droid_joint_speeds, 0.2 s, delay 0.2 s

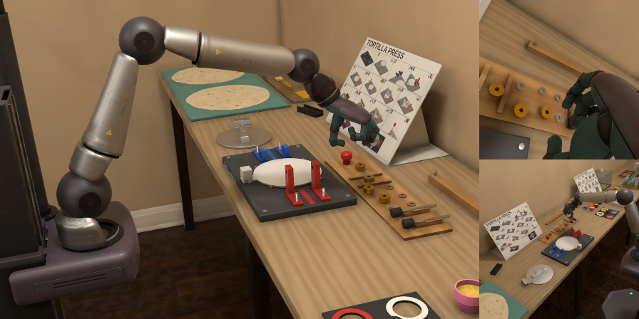R joints -11 30 -15 76 -4 39 18, 681 -12 142, -1 -1 -100, 96 -28 0, 22, tips 17 22 107, 16 75 108, 6 44 75, -10 40 66, -21 39 59. Torso joints 581. Base. Camera 119 -1224 682, 21 90 -39, 96 -26 -7

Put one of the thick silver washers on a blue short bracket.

[0.09, 0.58, -0.09, -0.56, 0.04, 0.08, 0.31, 0.80, 0.000, 0.000, 0.000, 0.000, 0.000, 0.000, 0.000, 0.000, 0.000, 0.000, 0.000, 0.000, 0.000, 0.000, 0.000, 0.000, 0.000, 0.000, 0.00]
